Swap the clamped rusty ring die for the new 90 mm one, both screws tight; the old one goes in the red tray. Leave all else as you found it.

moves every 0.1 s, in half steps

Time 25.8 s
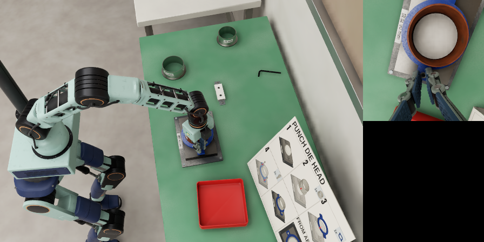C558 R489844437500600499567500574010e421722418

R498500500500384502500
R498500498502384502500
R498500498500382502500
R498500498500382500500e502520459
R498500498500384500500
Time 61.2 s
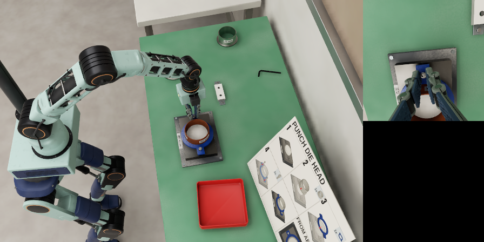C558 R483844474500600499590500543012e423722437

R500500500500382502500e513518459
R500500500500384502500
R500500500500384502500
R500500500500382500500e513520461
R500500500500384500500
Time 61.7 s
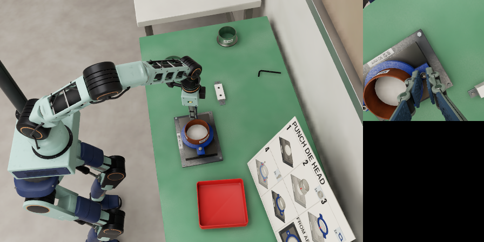C558 R483844474500600499500501600012e427727426

R500500500500386502500
R500500500500382502500
R500500500500382502500e513528463
R500500498502384500500
R500500498502382502500
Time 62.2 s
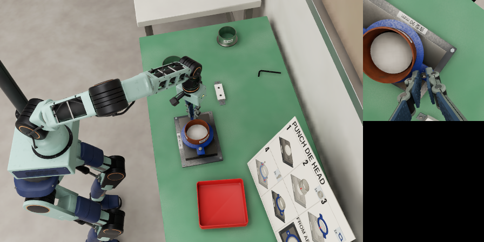C558 R483844474500600499411500545012e430733417

R500500498500382502500e511532470
R500500498500382500500
R500500498500382500500e511534471
R500500498500382500500
R500500498500382502500
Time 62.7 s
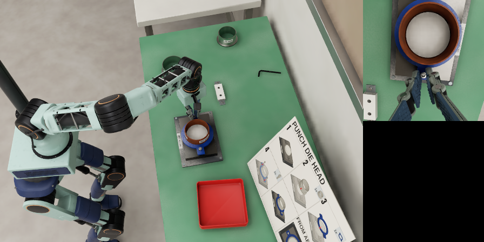C558 R483844474500600500421500439012e433741410

R500500498500386502500e508530480
R498500498500406500500
R498500498500436500500
R500498498500466500500
R500496498500488500500
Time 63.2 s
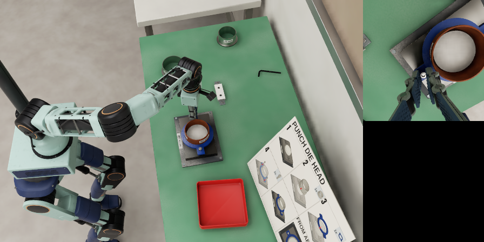C558 R483844474500600500482500402012e434746406

hold
hold
hold
R498500500500500500510
R500500500500500500504
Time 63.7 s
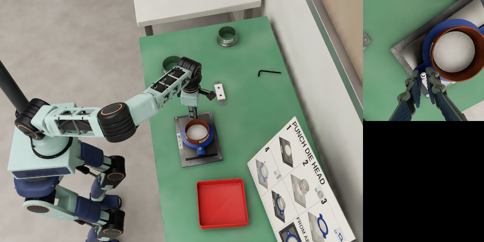C558 R483843474500600500484500401015e434746406

hold
hold
hold
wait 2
R498482500
R498464500e493490497
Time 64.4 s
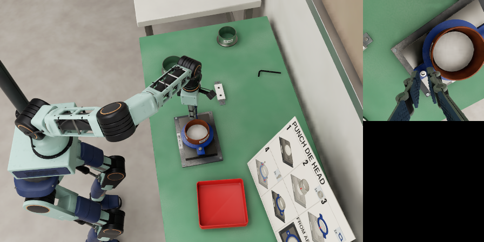C558 R483840474500600500484500401016e433745406

R500458500500504500500
R502464498500514500500
R502474491498538498500
R502482487497564494540
R502490487499582492540e481464508
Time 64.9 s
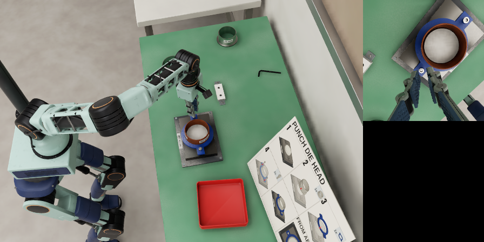C558 R484833472503600498450500414020e430739407

R503492485500592490540e481464510
R505498481500592492540e482464514
R503500481502596489540e481464518
R503500483504594487540e479464518
R503498483504594487540e479466520
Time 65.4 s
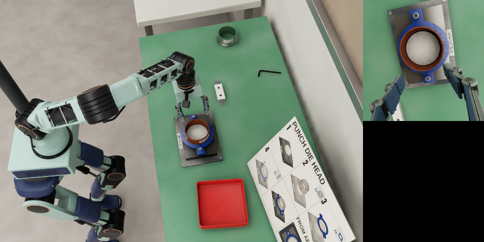C558 R485832467510599494402509485087e424729410

R505498483506594489540
R503500483508594486540
R503500483510594486530
R503498483510592486500e482472524
R505498483511592484500e482474522
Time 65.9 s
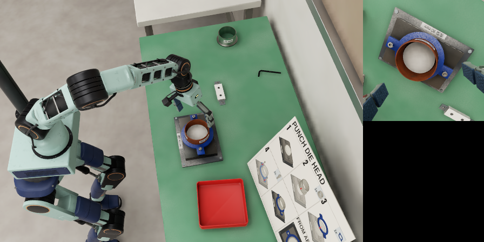C558 R486832462517598490429519568138e419720417

R503500483513592481500e481474526
R501500484513590483500
R503500483515592483500
R505502483517592481500
R503502483517588481500e482482526
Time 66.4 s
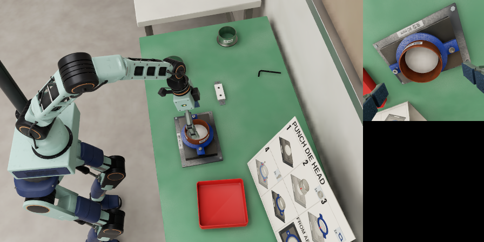C558 R487833458524596487510511599138e413713425

R501502486515576483500e488488521
R502506487513560485500
R503512493508536490500
R500516498504514497500
R500512500
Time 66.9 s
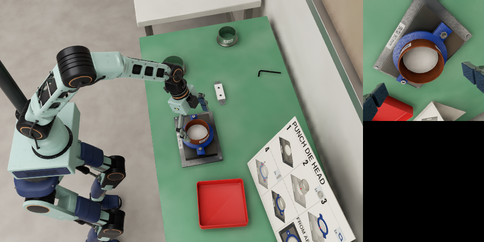C558 R487835455527595485548500588138e412711429

R500504500500500500500
hold
hold
R500518498
R500536498
R500548498
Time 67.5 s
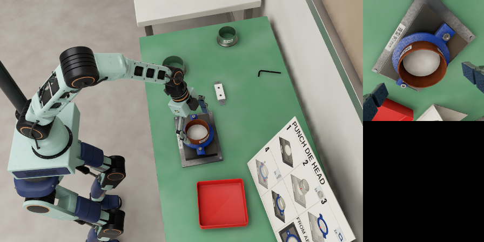C558 R487839455527595485548500588138e414713430

R498550500
R500540500
R500528500
R500520500
R500518500
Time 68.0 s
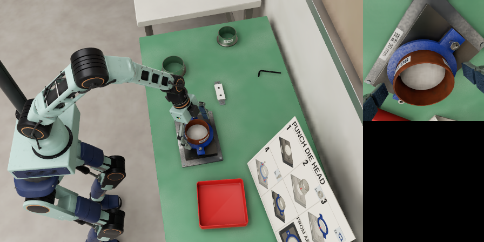C558 R487849455527595485548500588138e419718433

hold
R500502500
hold
R500500500500500500472
hold
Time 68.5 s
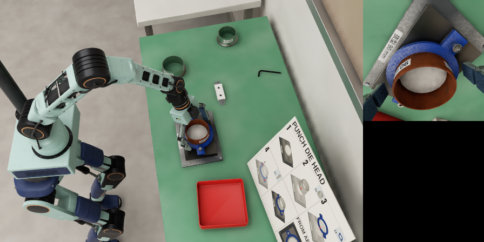C558 R487851455527595485548500588136e420718433

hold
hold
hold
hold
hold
